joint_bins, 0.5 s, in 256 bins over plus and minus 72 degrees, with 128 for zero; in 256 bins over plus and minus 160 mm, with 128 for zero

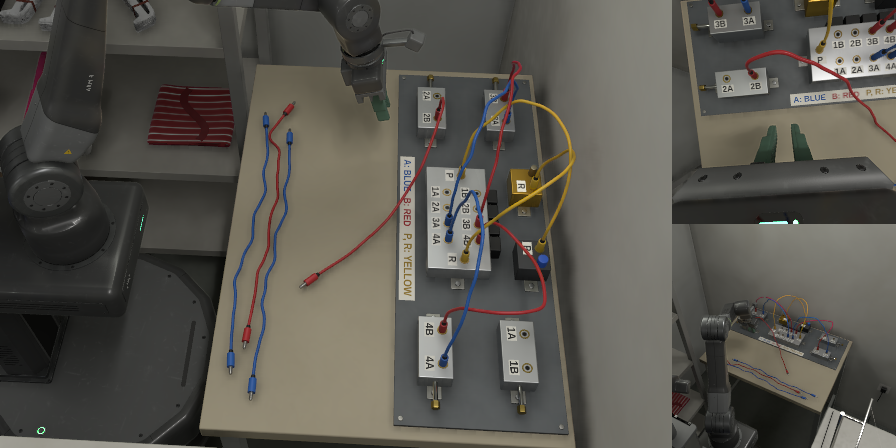R joints -25 34 77 -9 55 30, 618 162 913, 27 -1 -96, -1 -100 1, 20. Torso joints 329. Base. Camera 584 -811 1948, -3 57 -82, 100 5 0

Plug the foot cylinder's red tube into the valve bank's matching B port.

143 133 117 141 160 86 46 128 128 128 128
